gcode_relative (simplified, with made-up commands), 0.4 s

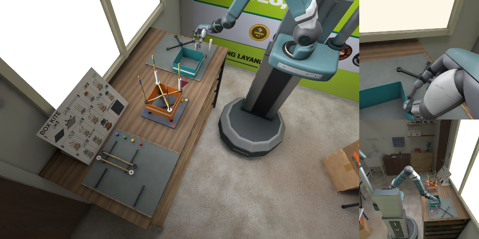R 67 -543 174, 43 -35 -83, -64 -77 0, 14, tips 15 26 124, 15 68 125, 6 43 74. Base. Camera 1037 -160 1076, -42 -23 -88, -43 90 -3

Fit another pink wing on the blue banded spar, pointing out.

G91 G1 X-78.1 Y44.7 Z-19.3 A-0.1 B-0.1 C-9.3 S14.5
